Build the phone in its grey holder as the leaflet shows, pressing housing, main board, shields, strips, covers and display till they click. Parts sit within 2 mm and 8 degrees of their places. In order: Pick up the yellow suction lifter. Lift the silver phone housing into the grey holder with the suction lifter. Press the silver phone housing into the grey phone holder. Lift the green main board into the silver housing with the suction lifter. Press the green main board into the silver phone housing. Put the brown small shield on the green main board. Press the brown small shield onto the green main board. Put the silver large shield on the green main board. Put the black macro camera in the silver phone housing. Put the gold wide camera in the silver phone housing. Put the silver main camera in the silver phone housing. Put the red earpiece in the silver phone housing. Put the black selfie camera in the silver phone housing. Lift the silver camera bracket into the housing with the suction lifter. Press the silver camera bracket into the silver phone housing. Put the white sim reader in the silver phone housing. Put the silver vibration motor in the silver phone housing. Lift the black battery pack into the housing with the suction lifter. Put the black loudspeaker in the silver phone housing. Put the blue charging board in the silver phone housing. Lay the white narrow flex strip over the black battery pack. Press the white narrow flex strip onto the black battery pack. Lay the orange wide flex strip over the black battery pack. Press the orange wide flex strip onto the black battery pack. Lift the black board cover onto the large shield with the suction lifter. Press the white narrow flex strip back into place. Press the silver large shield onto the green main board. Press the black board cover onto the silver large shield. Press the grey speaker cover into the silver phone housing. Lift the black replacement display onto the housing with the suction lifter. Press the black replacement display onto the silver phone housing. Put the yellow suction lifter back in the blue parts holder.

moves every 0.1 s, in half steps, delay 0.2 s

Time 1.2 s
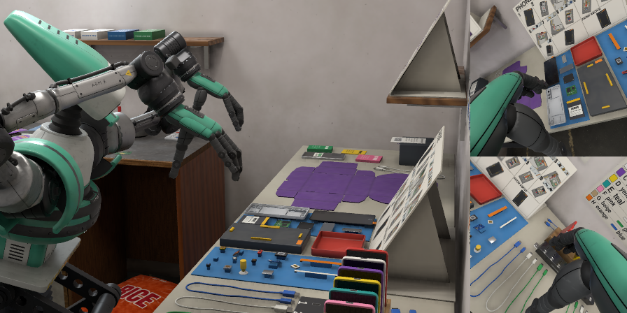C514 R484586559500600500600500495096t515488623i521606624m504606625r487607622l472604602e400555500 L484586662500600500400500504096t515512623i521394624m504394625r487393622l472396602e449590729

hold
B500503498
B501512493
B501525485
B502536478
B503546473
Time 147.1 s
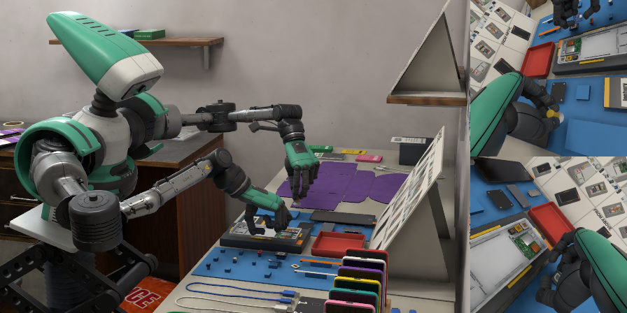C514 R517643618511599500599489505010t518529606i518565608m506544574r490540566l478539559e432607552 L537634674500600500469500595005t515464625i524444626m506444625r490457556l478459551e486601766

R482500483500536500500
R482502483500536500500
R484508482500532500500
R490524488499520503500
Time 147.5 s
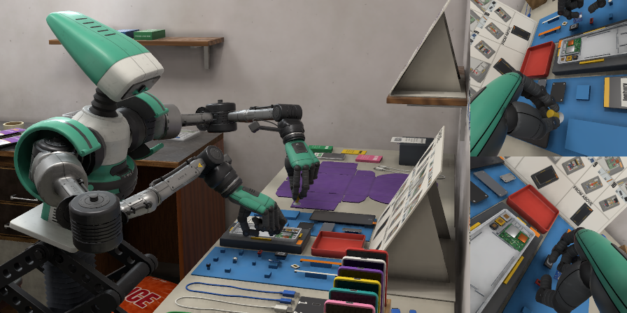C514 R513643614511599498596489475010t518529606i518565608m506544574r490540566l478539559e432608553 L537634674500600500469500595005t515464625i524444626m506444625r490457556l478459551e486601766

R494538496499508503500
R497528499
hold
hold
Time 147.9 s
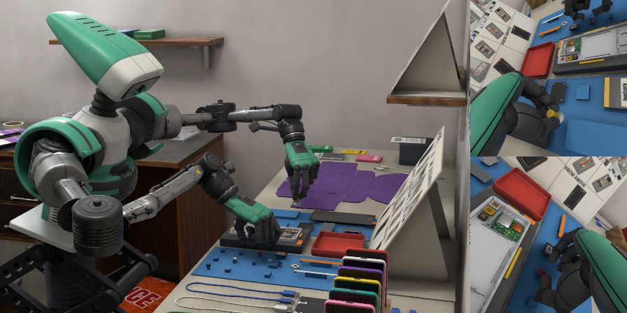C514 R511649612510599496593489466010t518529606i518565608m506544574r490540566l478539559e432611553 L537634674500600500469500595005t515464625i524444626m506444625r490457556l478459551e486601766

hold
R500500500
R500504500t500503500i500498500
R502510499t501506498i501494498m500500499r500500499
R502512499t500502500i500498500m500499500r500500501e500498500
R501512502t500503499i500497499m500500499r500501500
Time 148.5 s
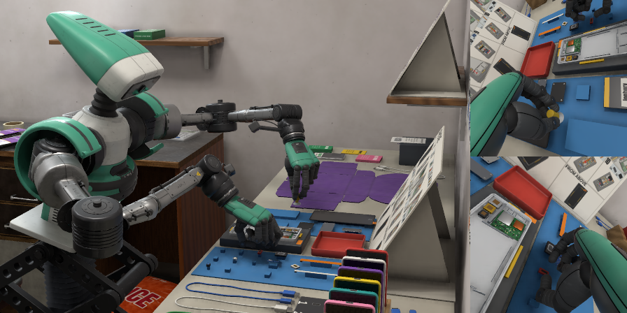C514 R511649612510599496593489466008t518530606i518564608m506544574r490540566l478539559e432611553 L537634674500600500469500595005t515464625i524444626m506444625r490457556l478459551e486601766

R500508500t501509496i502491496m500500498r500501498l501500498
Rt499500500i500500501m500501500r499500500l501500501
Rt500504498i501495498m500500499r500500499l500500499 Lt500488496m500505498
Rt499495503i499504503m500500502r500499501l500500501
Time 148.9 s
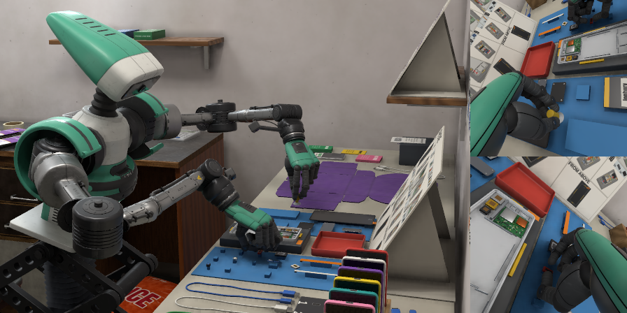C514 R511652612510599496593490466001t518535605i519559606m506543573r490541565l479539559e432611553 L537634674500600500469500595005t515464625i524444626m506444625r490457556l478459551e486601766

Rl500500501
Rt500501502i500498502r500500501
hold
Rt500504500i500495500
